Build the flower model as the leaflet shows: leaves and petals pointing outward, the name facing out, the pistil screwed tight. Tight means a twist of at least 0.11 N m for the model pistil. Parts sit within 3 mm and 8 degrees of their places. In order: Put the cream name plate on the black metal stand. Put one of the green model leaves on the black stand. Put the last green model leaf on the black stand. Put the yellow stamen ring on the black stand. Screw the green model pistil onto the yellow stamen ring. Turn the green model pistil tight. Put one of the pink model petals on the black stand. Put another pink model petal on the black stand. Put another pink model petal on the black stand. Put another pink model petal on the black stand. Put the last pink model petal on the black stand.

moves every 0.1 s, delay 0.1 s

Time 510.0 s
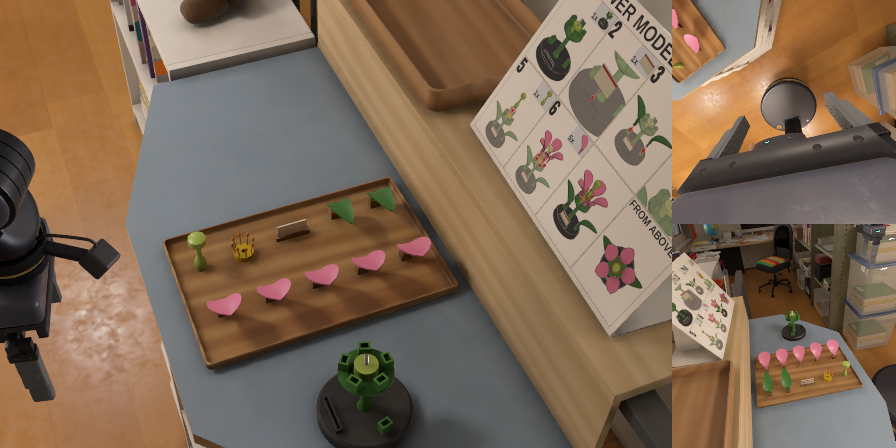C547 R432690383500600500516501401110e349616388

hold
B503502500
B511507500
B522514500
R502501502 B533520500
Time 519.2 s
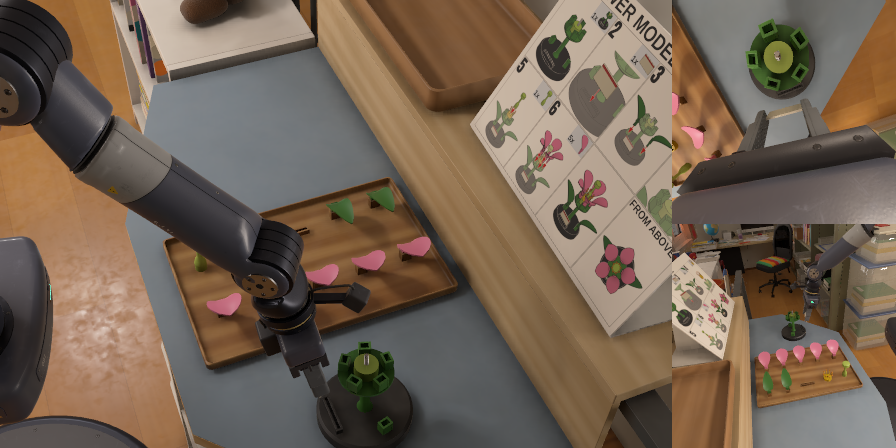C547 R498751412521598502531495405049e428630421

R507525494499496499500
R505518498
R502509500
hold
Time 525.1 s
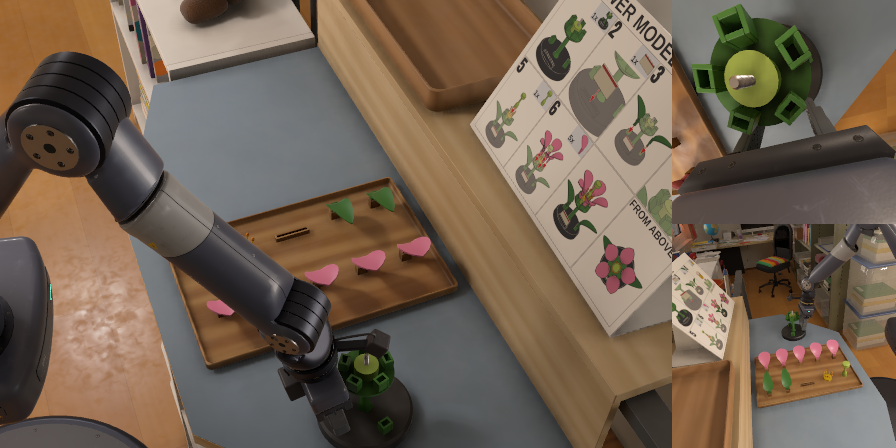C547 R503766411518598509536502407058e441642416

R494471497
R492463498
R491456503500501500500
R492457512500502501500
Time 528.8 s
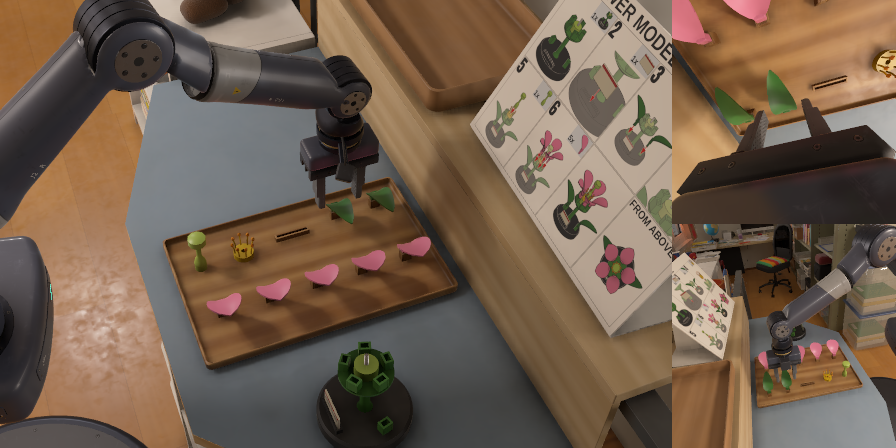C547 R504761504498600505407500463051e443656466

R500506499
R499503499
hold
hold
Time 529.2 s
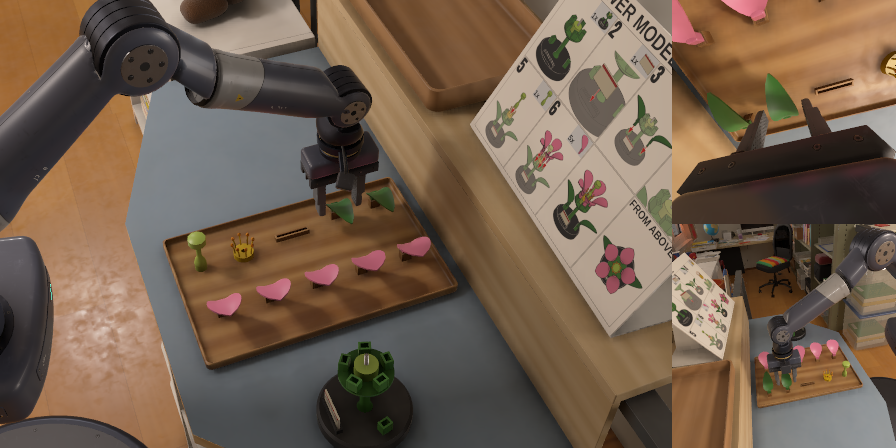C547 R505764504498600505407500463051e444658466

hold
R500499499500500500460
R499499499500500500460
R499499499500500500460
R499499499500500500460
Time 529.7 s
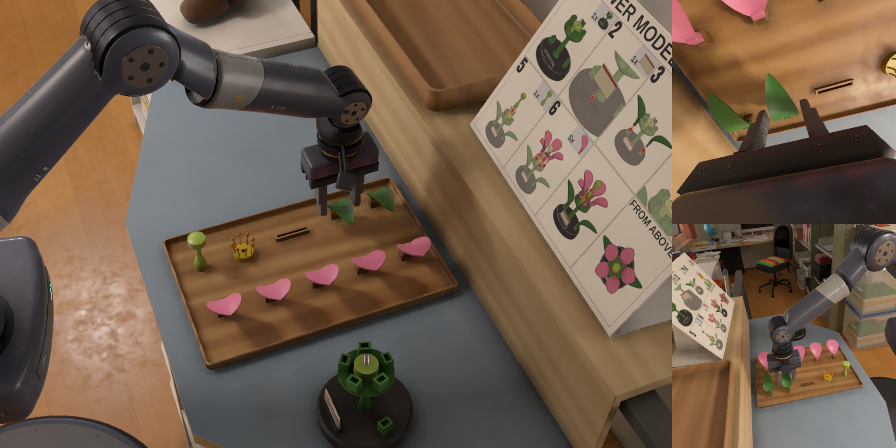C547 R505764504498600505407500463042e444658466

R499499499500500500490
R499499499501500500490
R499499499501500500490
hold
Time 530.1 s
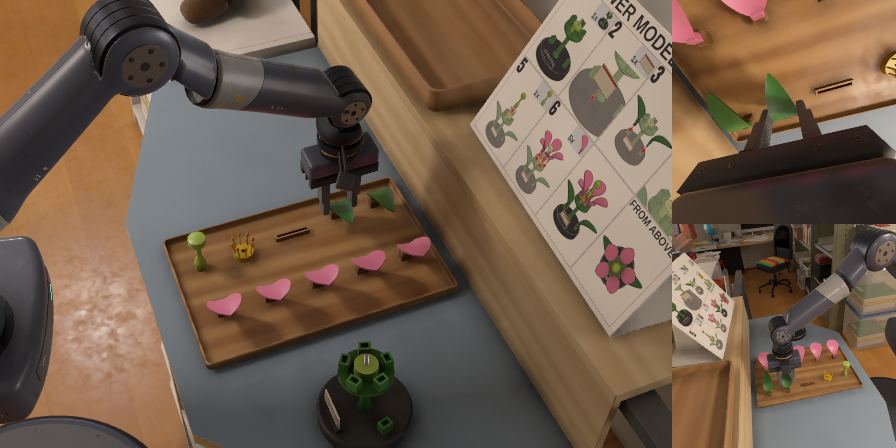C547 R505764504498600506407500462036e444658466

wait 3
R499492499
R500484497
R501479489
R503478479
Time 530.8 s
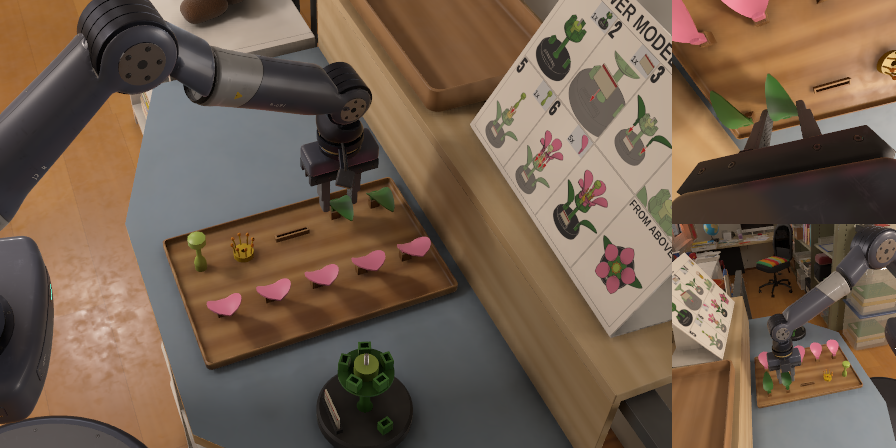C547 R505762504498600506407500462036e443656466

R506477464499499500500
R509477451499498500500
R511478444499498500500
R511478441499497499500
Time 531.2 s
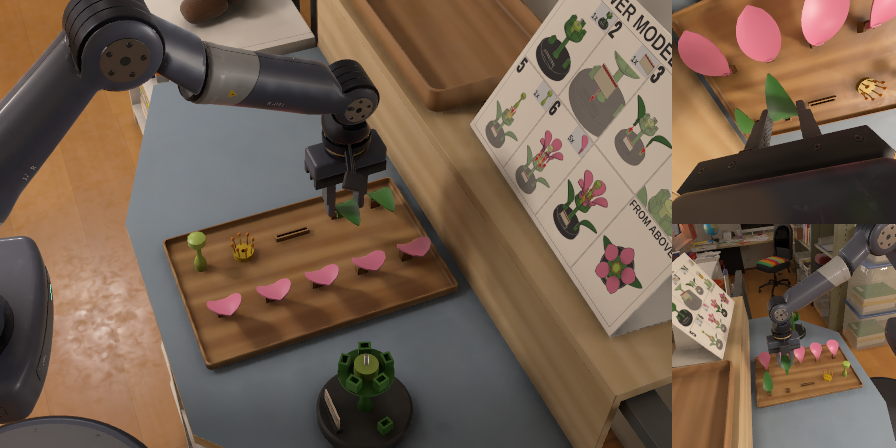C547 R507752490498600505408500461036e442649457

R510479442499496499500
R510479440499496500500
R510480441499496500500
R510480442499496500500
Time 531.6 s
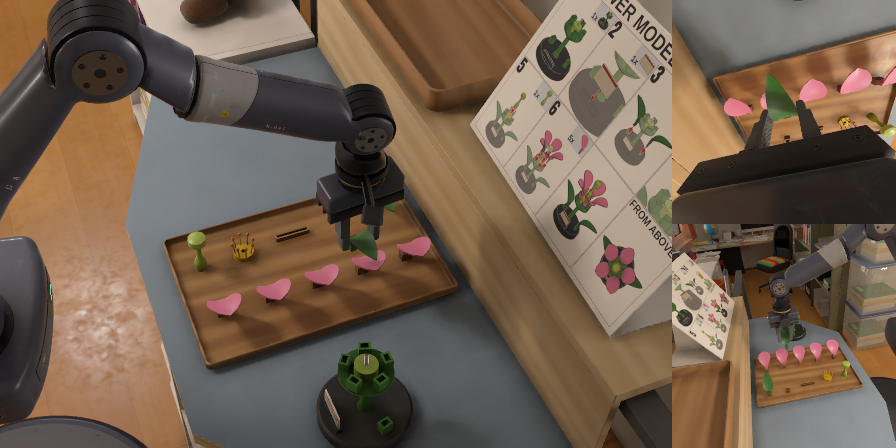C547 R513743464498600505410501456036e441643444

R511479443499496500500
R511479442498496499500
R510479441498496499500
R510479442499496500500
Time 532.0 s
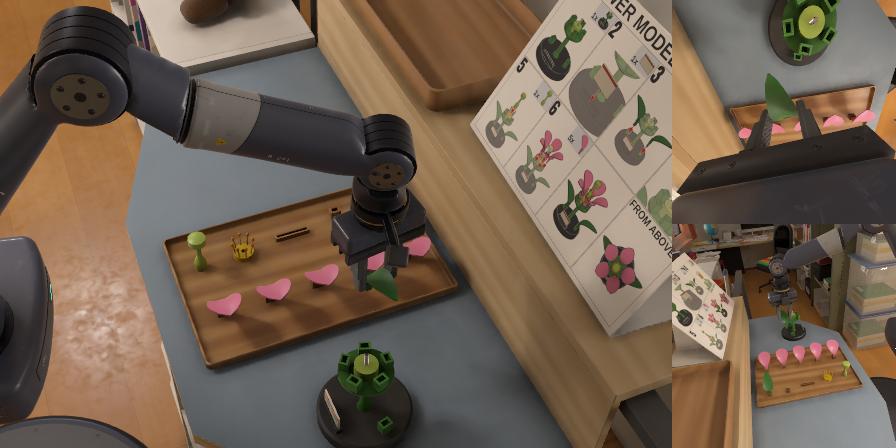C547 R518734439499600503413501451036e441641432

R510481442499496500500
R510486443499496500500
R508498448499497500500
R505513458499497499500
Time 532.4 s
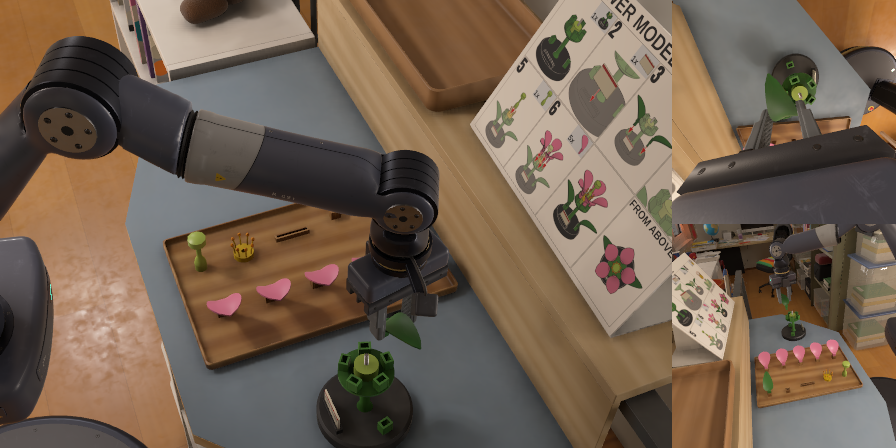C547 R523727414499600502416500445036e442643421

R502532475499497499500
R499546491499498499500
R497548500499498500500
R496542504
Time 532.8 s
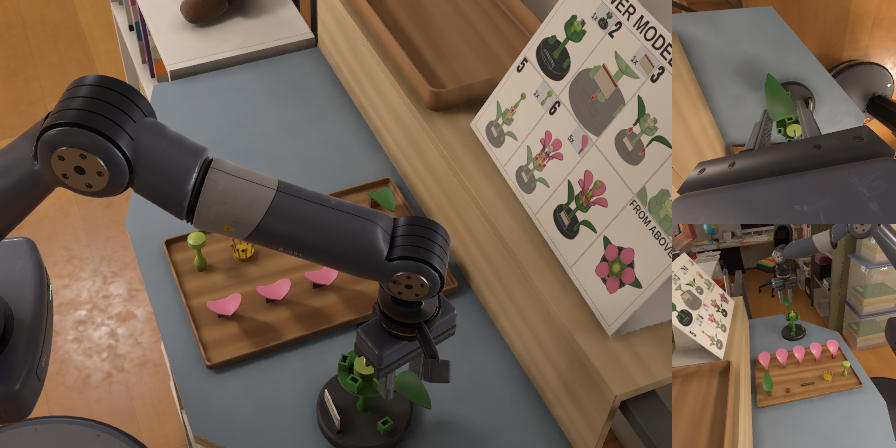C547 R524740402499600501418500442036e447649415

R496531504
R497520503
R498509501
R499503501
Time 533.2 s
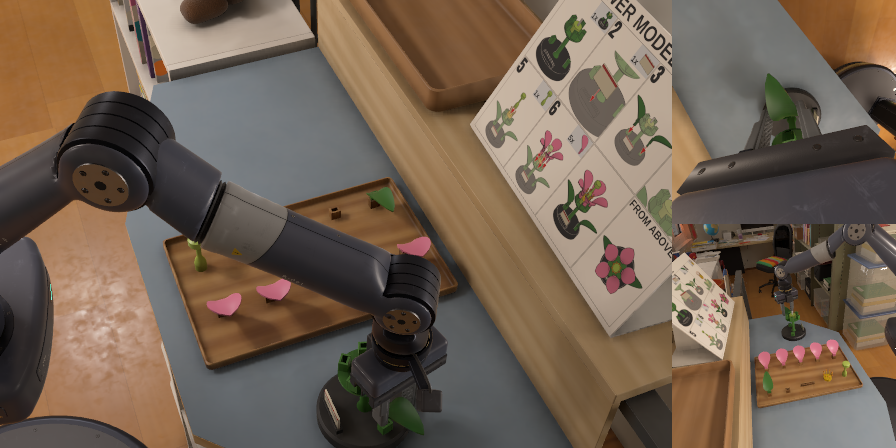C547 R523754403499600501419500441036e450654415

R499499500
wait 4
R499499501
hold
hold
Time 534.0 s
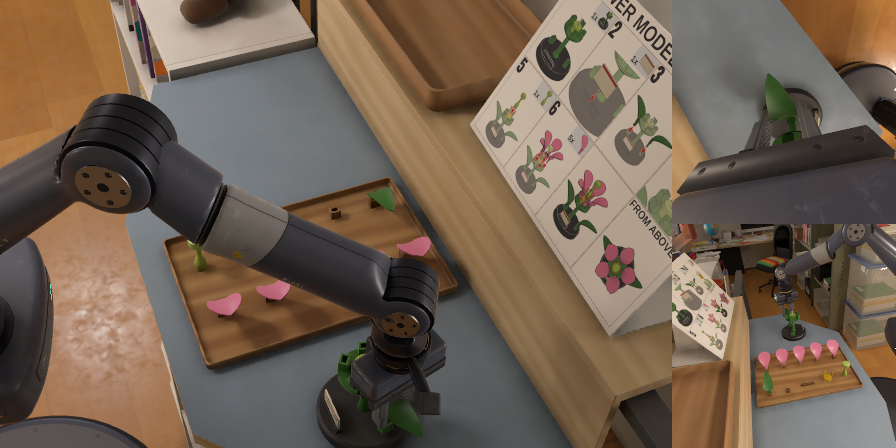C547 R523755403499600501419500441036e450654415

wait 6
R499500500
R499501500
R499503500
R498504500
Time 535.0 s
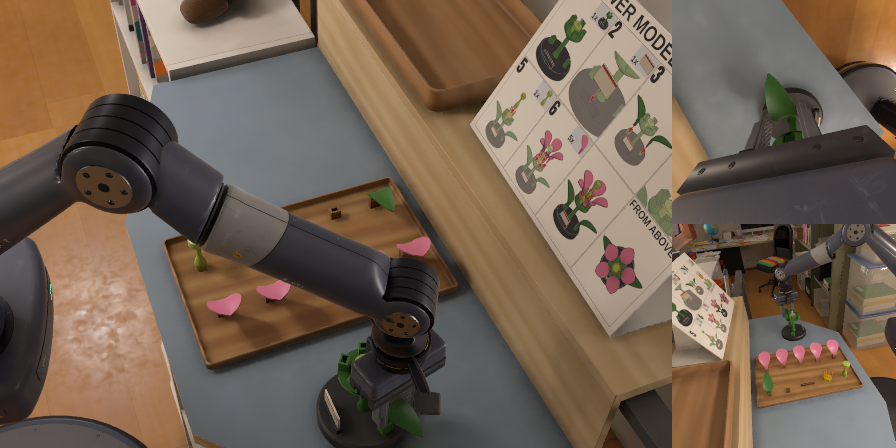C547 R523755403499600501419500441036e450654415

R499504500
R499505500
R499506500
R499507500
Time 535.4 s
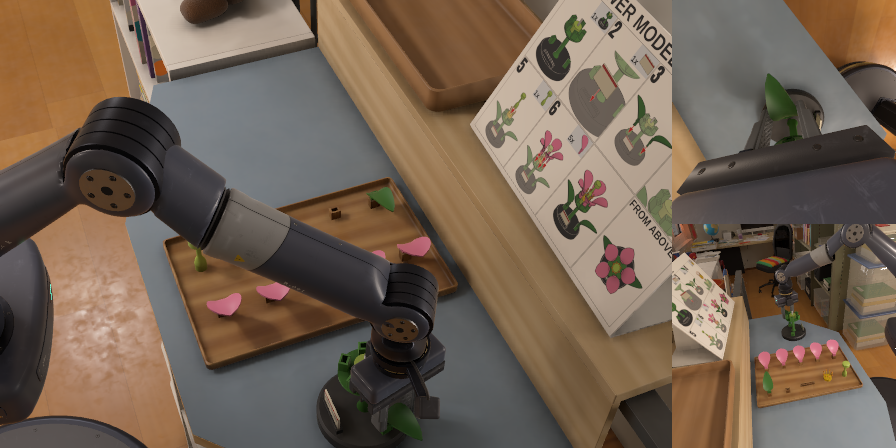C547 R523758403499600501419500441036e451655415

R499507500
R499505500
R499502500
hold
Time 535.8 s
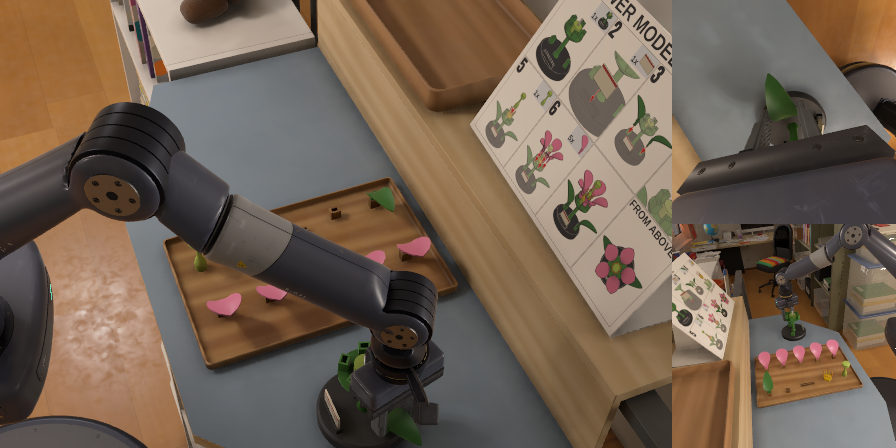C547 R523761403499600501419500441036e452657415

hold
R499500500500500500510
hold
hold
hold
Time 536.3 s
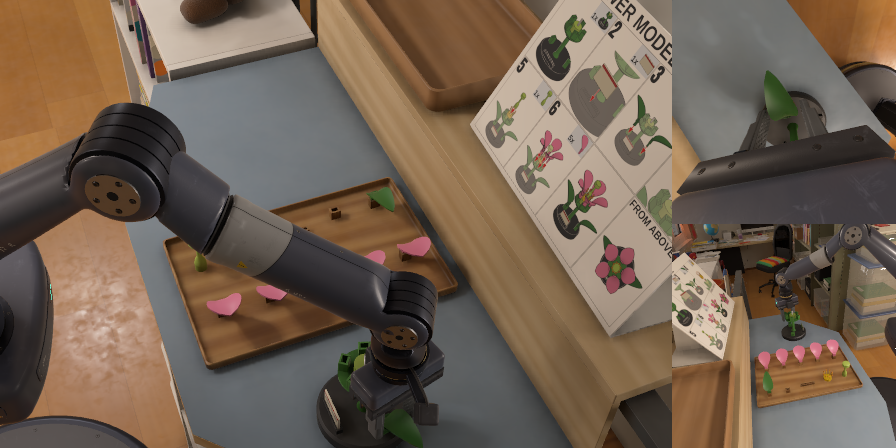C547 R523761403499600501419500441046e452657415

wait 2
R499492499
R500484499
R500477498
R500472498
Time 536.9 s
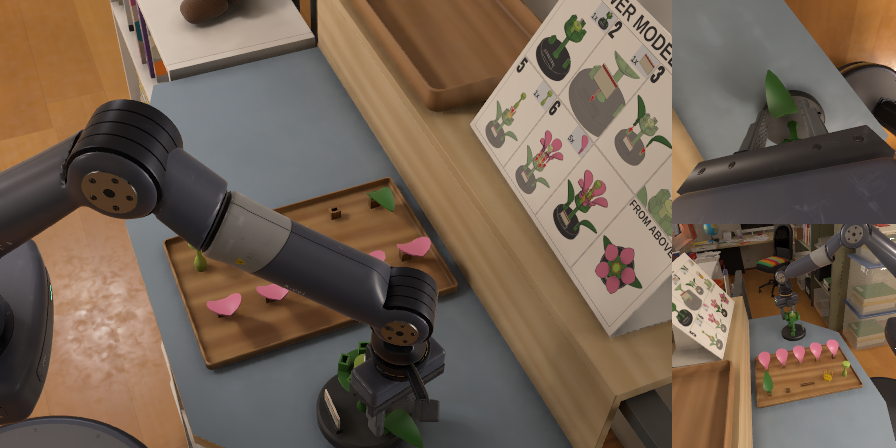C547 R523758403499600501419500441046e451655415

R501461499500501500500
R501455503
R501459515500502500500
R500468529500503500500
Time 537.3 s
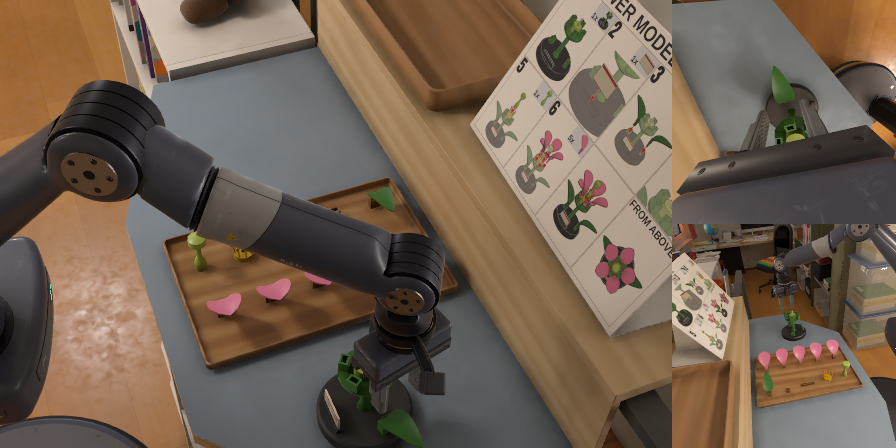C547 R524742403499600501419500442046e447649416

R499484544501503500500
R498496554501503500505
R498506559501504501500
R497510559501504501500
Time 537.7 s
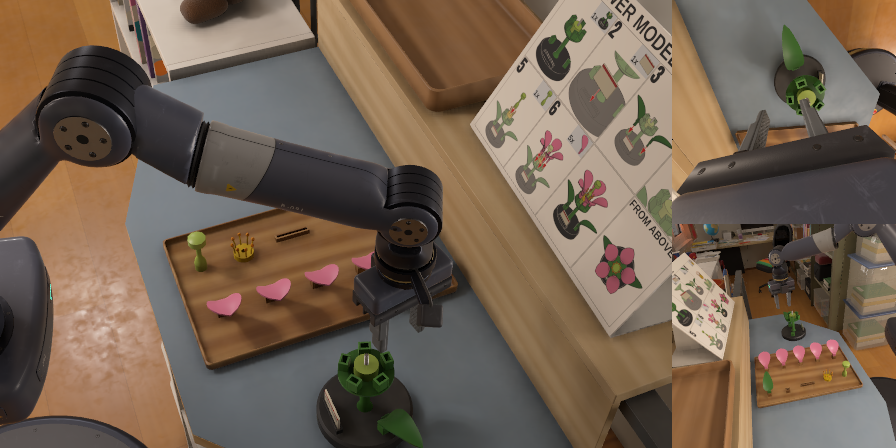C547 R524734421499600501416500446049e445645424

R497511560501504500500
R497511559502504500500
R497511558502504500500
R498511559501504500500
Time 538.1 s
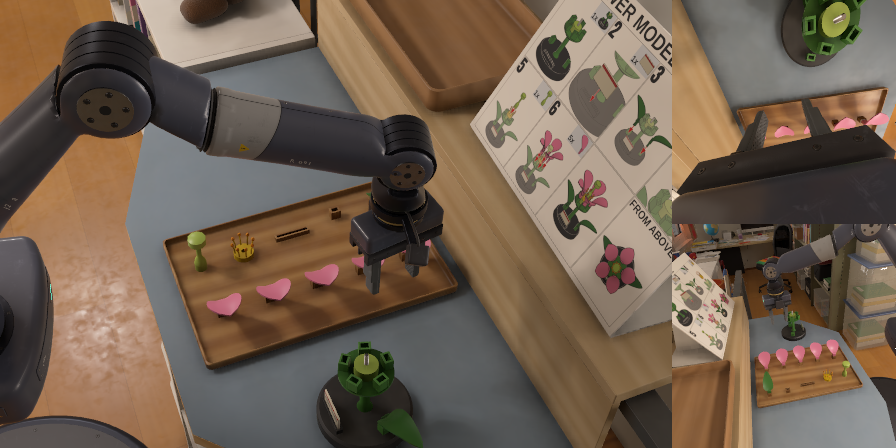C547 R523739447498600503413500451051e446647436

R497510558501504500500
R497511558502504500500
R497511560502504500500
R498511558501504500500
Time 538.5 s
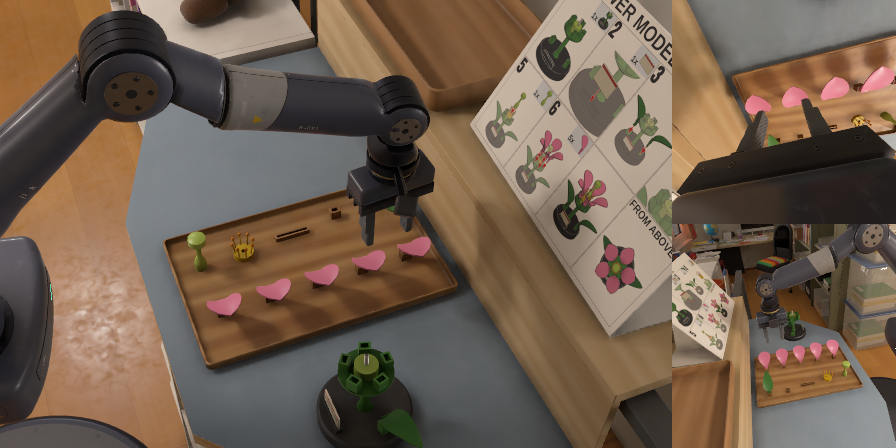C547 R522744473498600504410500457051e448653449

R497511557501504500500
R497512555501503500500
R497512548
R498513538
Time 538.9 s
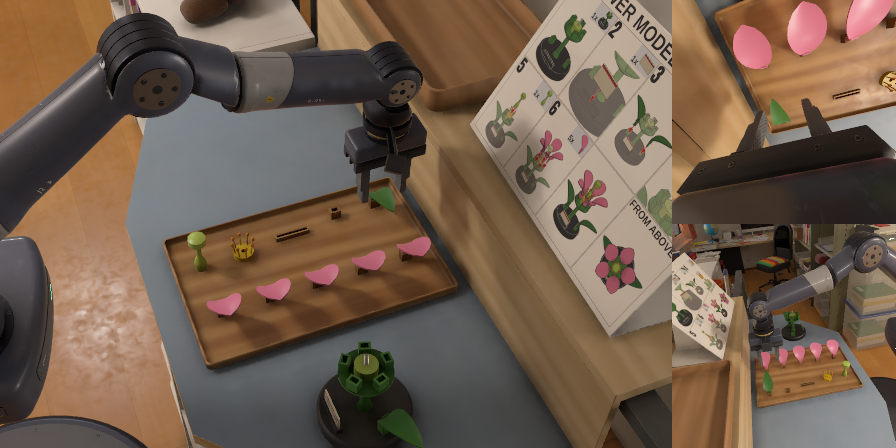C547 R521749499498600505408500462051e449663462

R499514524
R500513509
R500507501
hold
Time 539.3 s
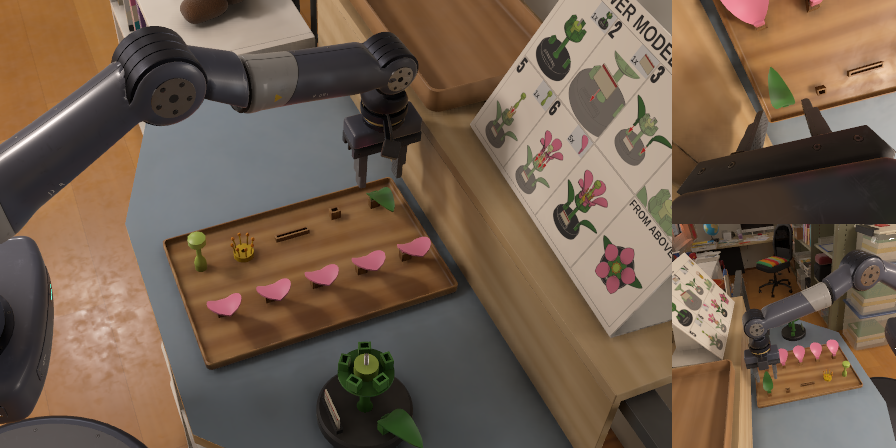C547 R521756510498600505407500462051e451672469

hold
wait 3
R500499498
hold
R499499498500501500500
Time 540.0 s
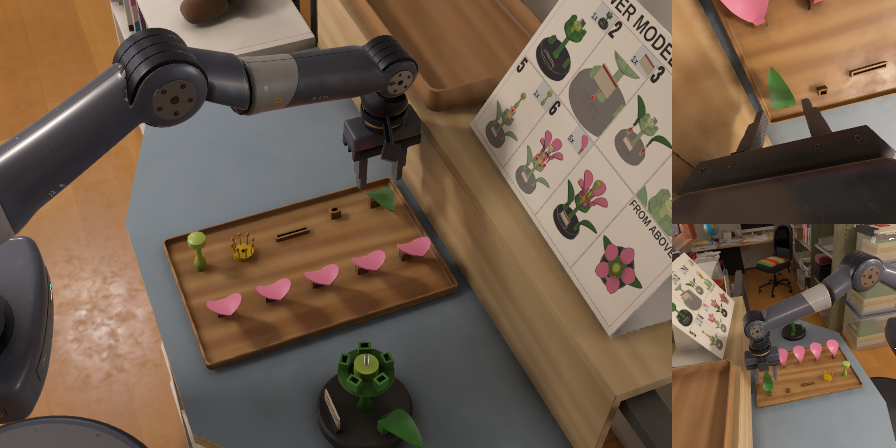C547 R521756510498600505407500462051e451672469

hold
hold
R499502500
R499506501501500500500
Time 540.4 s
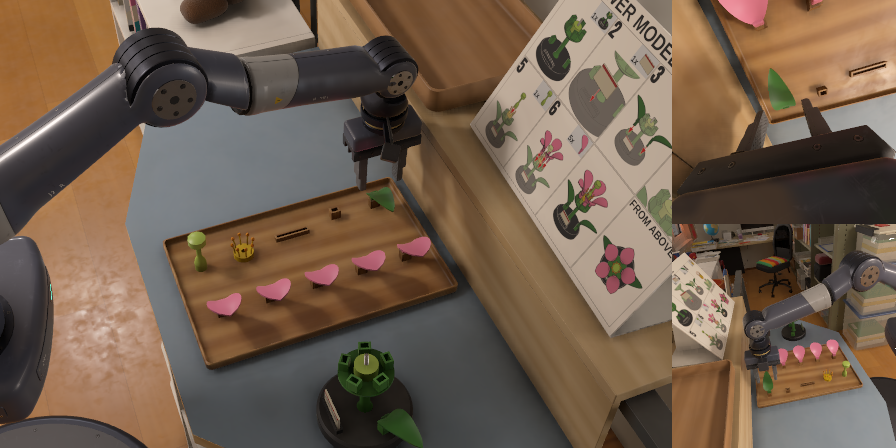C547 R521756510498600505407500463051e451672469

R499511500
R499513499
R499513499
R499510499
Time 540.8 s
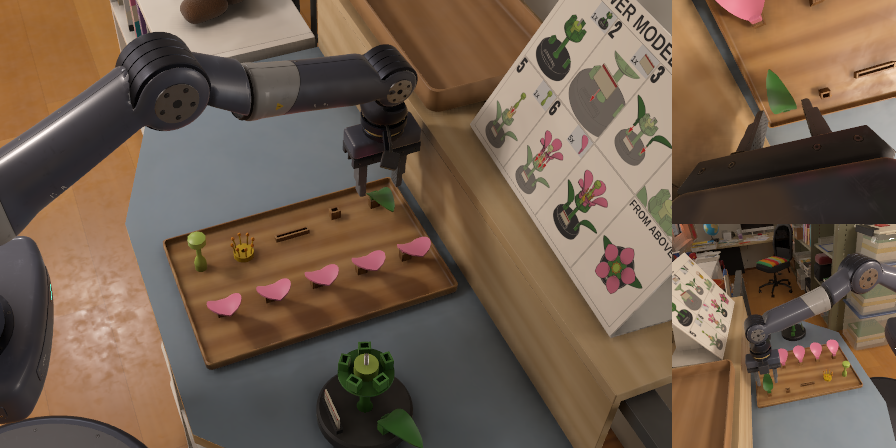C547 R521761511498600506407500463051e451674469

R499506499
R500503499
hold
hold
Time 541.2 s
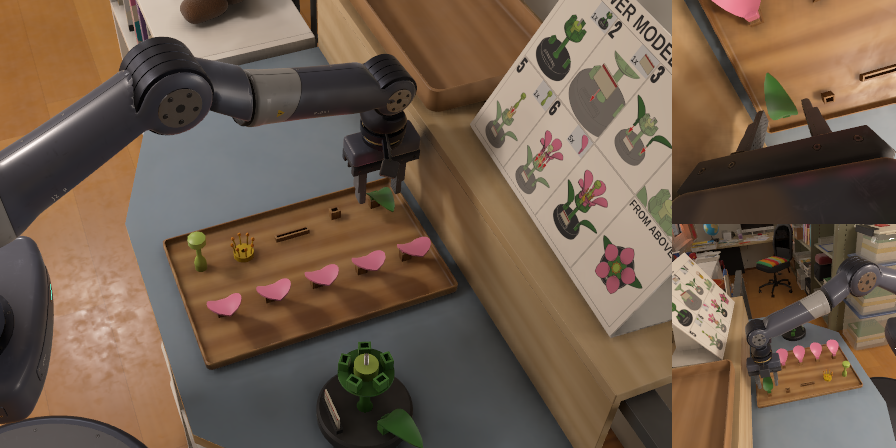C547 R521764511498600506407500463051e452676469

R499499499500500500460
R499499499500500500460
R499499499500500500460
R499499499500500500460
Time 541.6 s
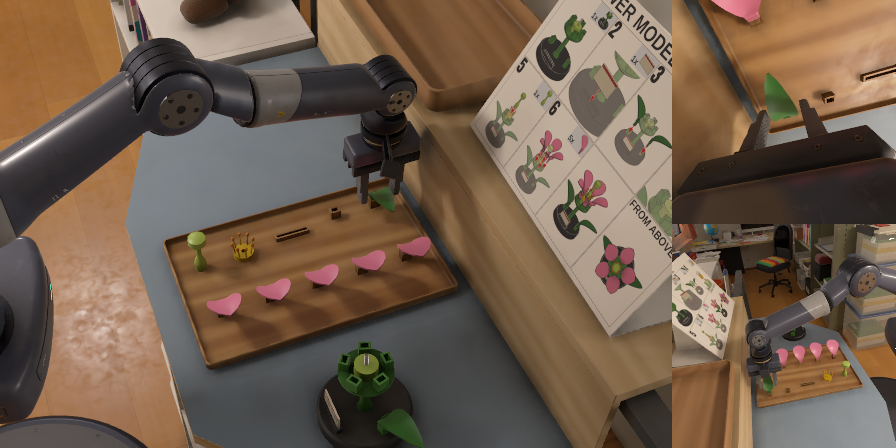C547 R521765511498600506407500463040e452676469

hold
hold
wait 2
R499492499
R499484498
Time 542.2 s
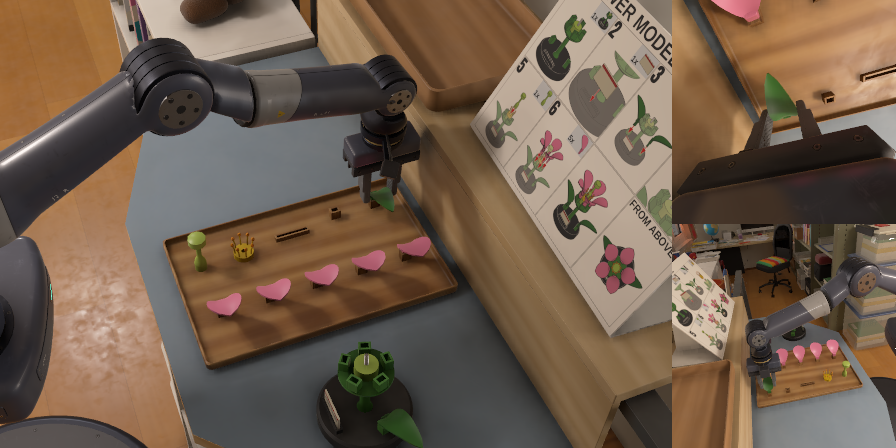C547 R521765511498600506407500463036e452676469

R499476494500498500500
R498472488500493499500
R497472474500482499500
R495474462500470498500
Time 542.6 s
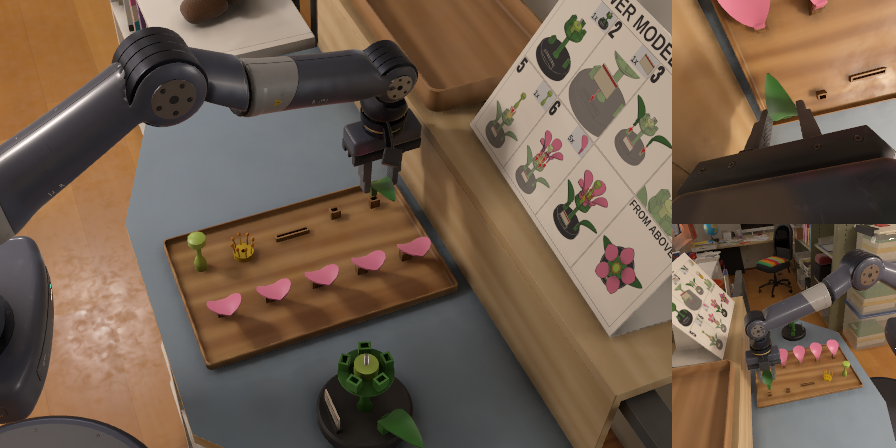C547 R521756508498600506409501458036e450669467

R495480456500460498500
R494486457499456498500
R495491458499454498500
R495492458499454498500
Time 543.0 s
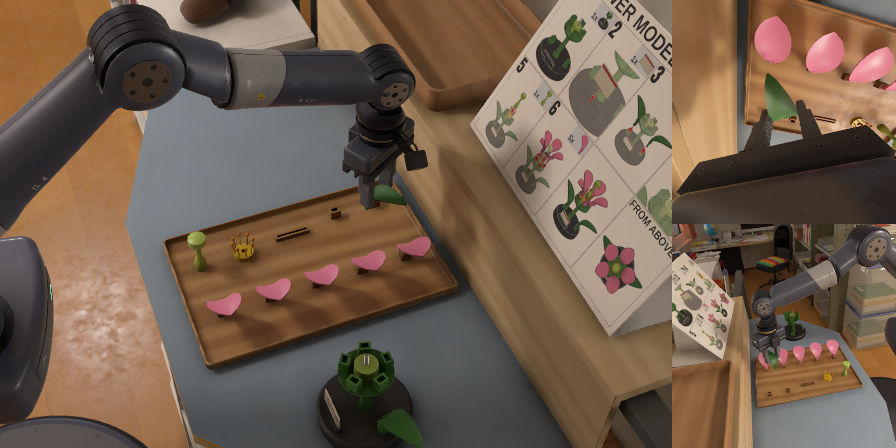C547 R519747491499600505444503417036e447656458

R495493458499454498500
R494492457499453498500
R494493458499453499500
R495493458499453499500
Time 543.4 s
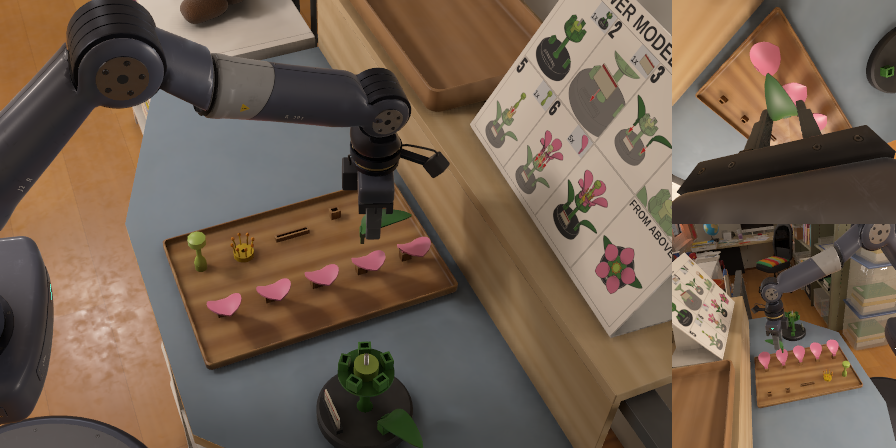C547 R517744473499600504510504401036e444648449

R495493459499454499500
R494493458499453499500
R494494457499452499500
R495497458499453499500
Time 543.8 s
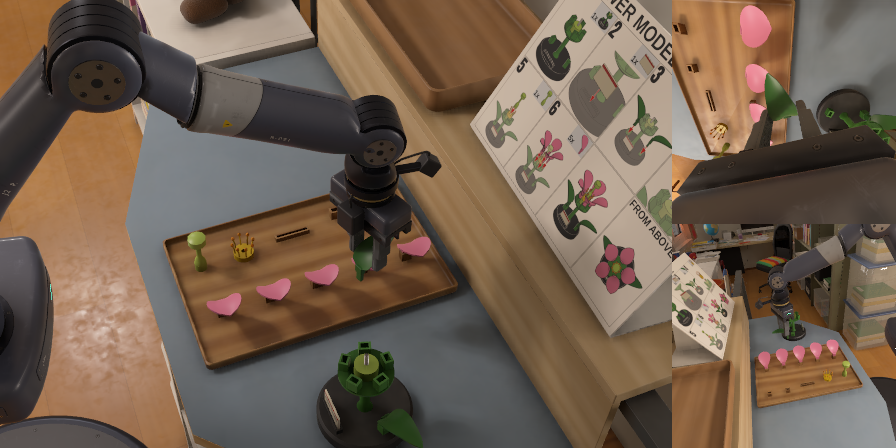C547 R515742455499600502572502431036e442643440

R495504458499455499500
R495511459499459499500
R496520466499470499500
R497527475499480500500
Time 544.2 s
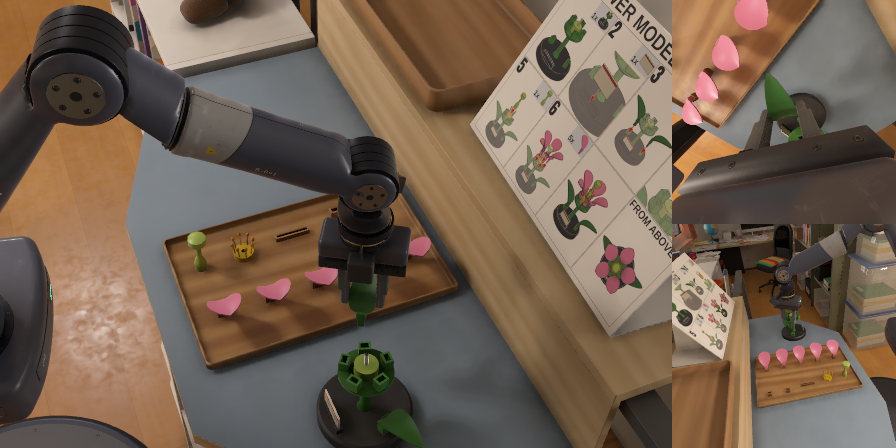C547 R513743437500600501600500491036e440641432

R499526486499490500500
R499519494500497500500
R499509498
hold
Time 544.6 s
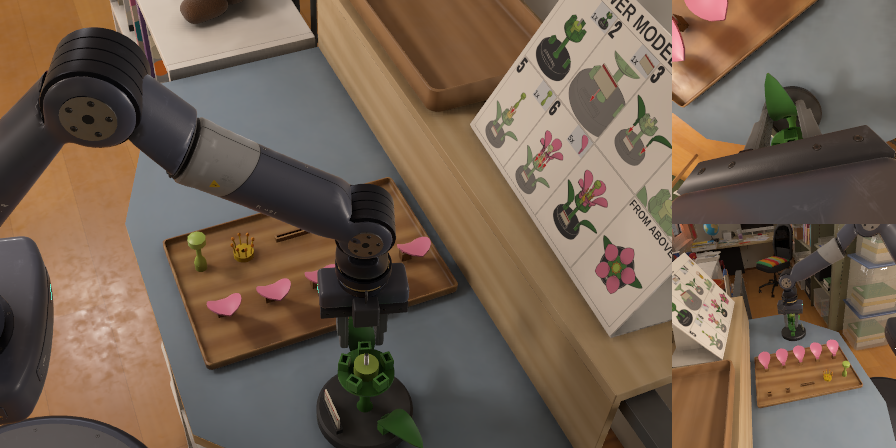C547 R512754430500600500599500510036e444645429

hold
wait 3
R499499501
hold
hold
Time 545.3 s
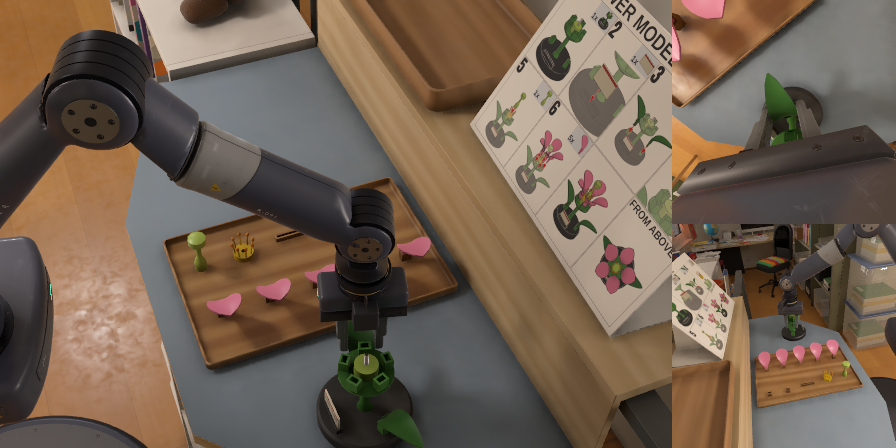C547 R512755430500600501600500510036e445645429

hold
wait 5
R499501500
R499502500500500499500
R499503500
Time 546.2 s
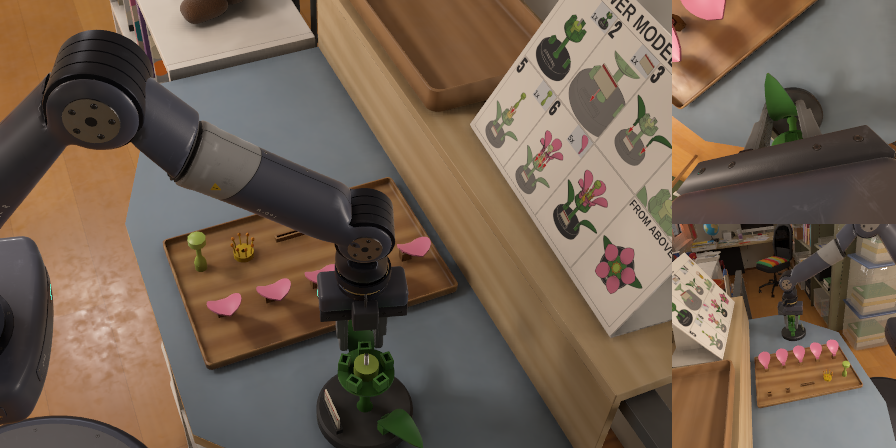C547 R512755430500600501600500510036e445645429

R499503499
R499504499
R499505500
R499506500
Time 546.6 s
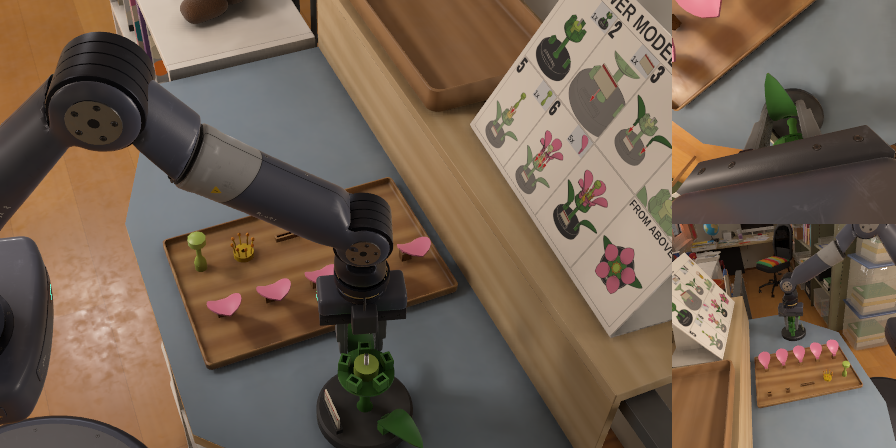C547 R512757430500600500600500510036e445646429

R499507500
R499507499
R499506499
hold
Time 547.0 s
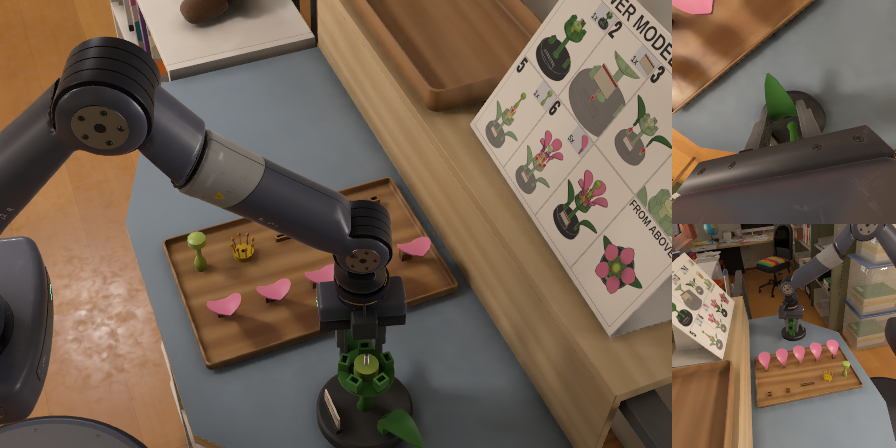C547 R512760430500600500600500510036e446647429

R499500500
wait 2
R499496500501499500500
R499492500503499500500
R499486499504499500500
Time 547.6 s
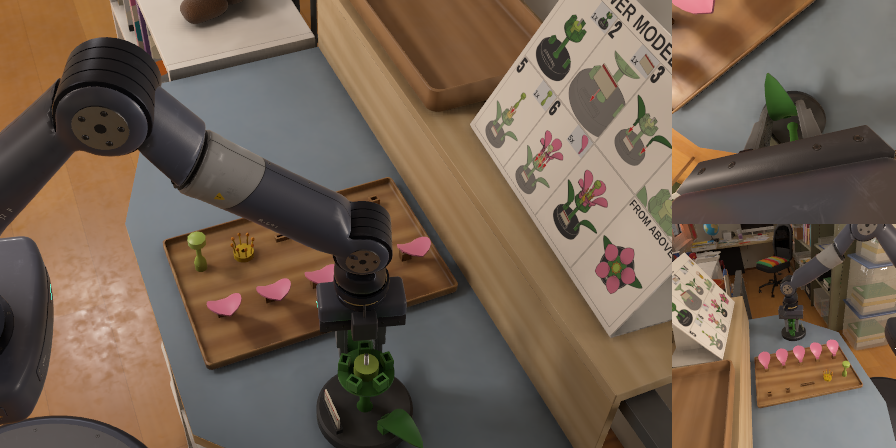C547 R512760430500600501599500511036e446647429

R499483500505499500500
R500485500505499501500
R500489499504499501500
R499493499
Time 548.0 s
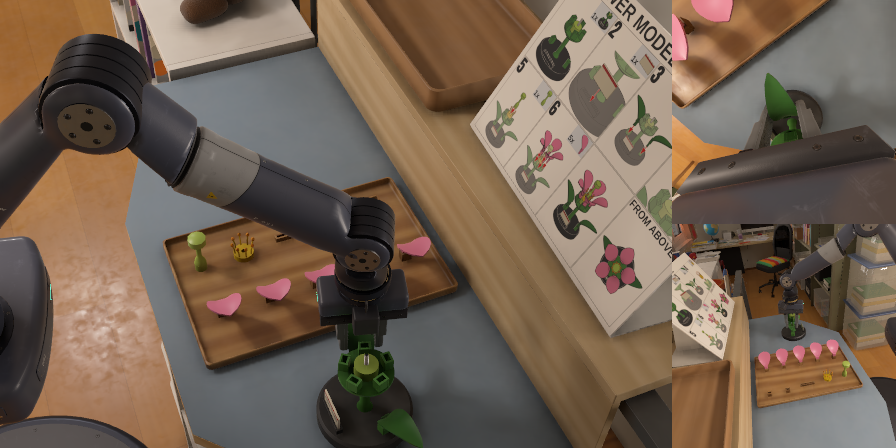C547 R513754430499600508599500512036e444645427

hold
hold
hold
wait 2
R500502500497501499500
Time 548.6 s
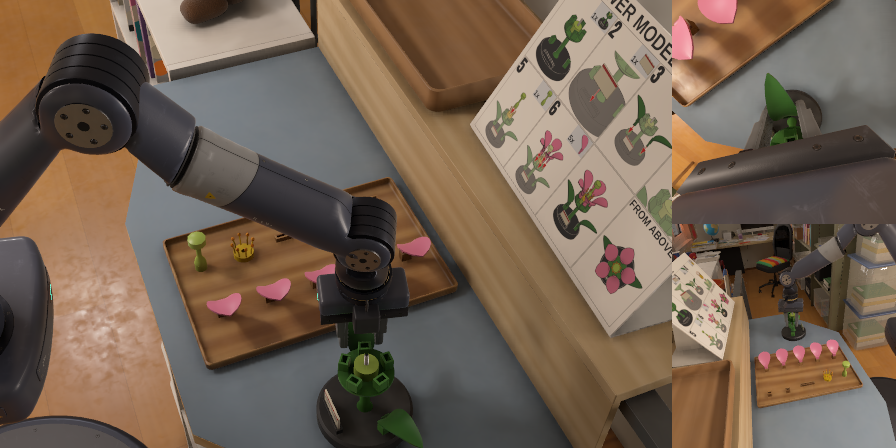C547 R512753430499600509599500512036e444644426

R500504500495502499500
R499504500494502499500
R499503499494501499500
R499502500496501499500
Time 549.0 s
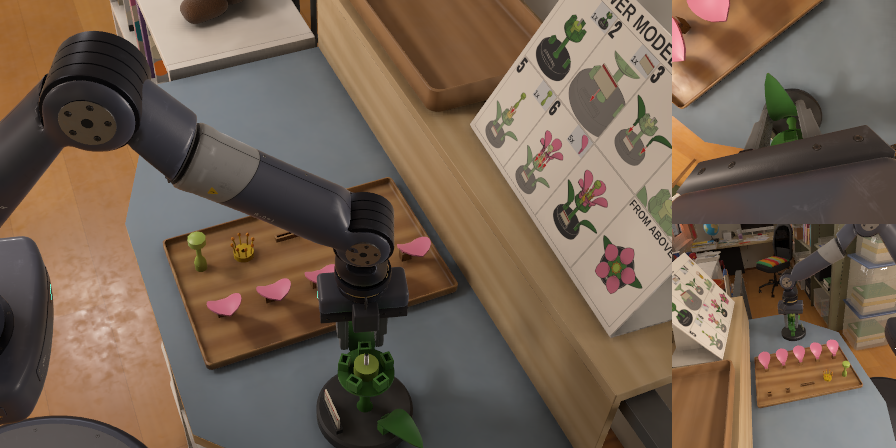C547 R512754430500600503599499510036e444644428

hold
hold
hold
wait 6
R499500499500500501500
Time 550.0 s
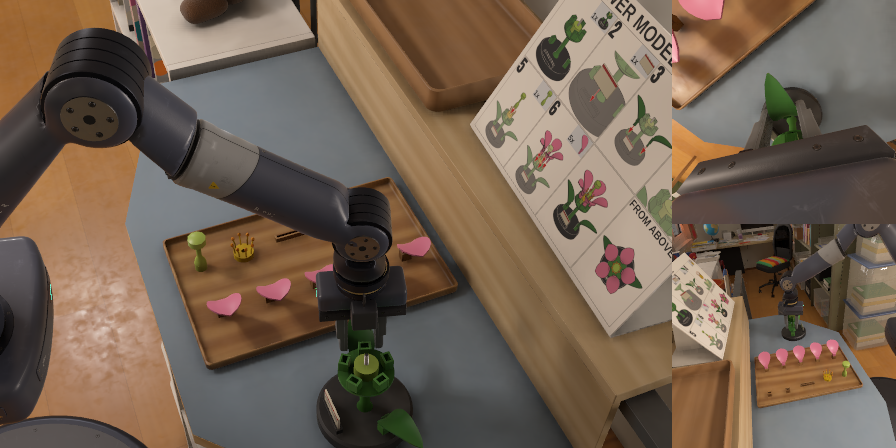C547 R512755430501600500600499510036e444645429

R499502499
R499503500
R499503500
R499504500
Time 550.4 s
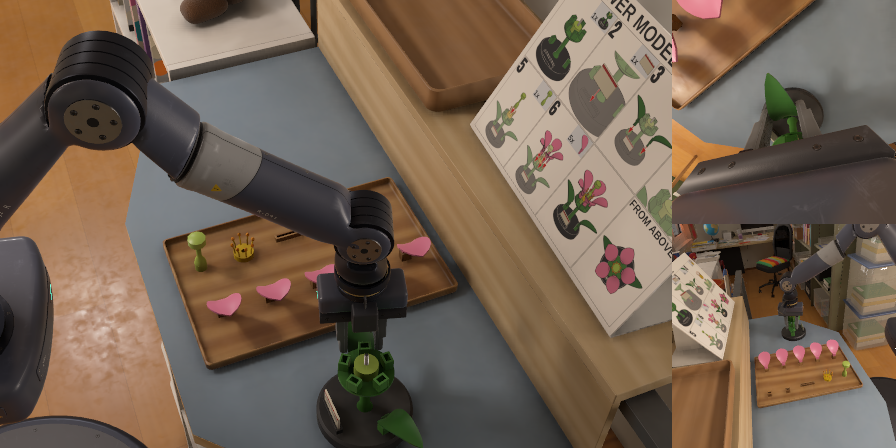C547 R512756430500600500600500510036e445645429

R499505499
R499506500
R499507500
R499506500
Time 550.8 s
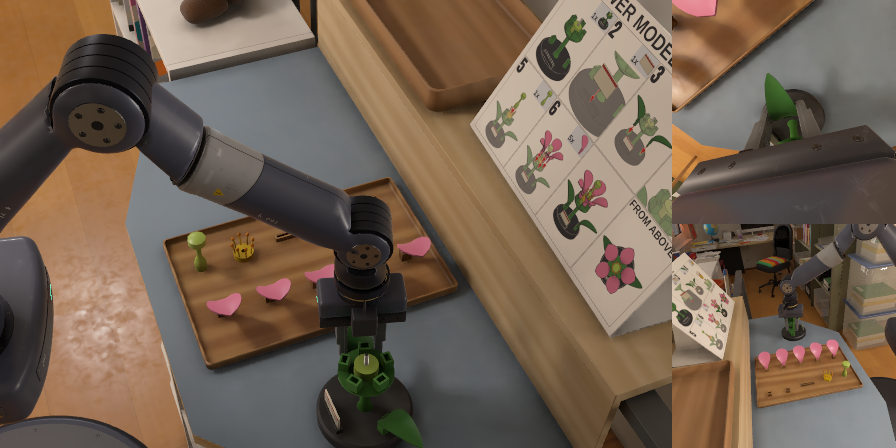C547 R512759430500600500600500510036e446646429

R499504499
R499502499
hold
hold
R499500500500500500510
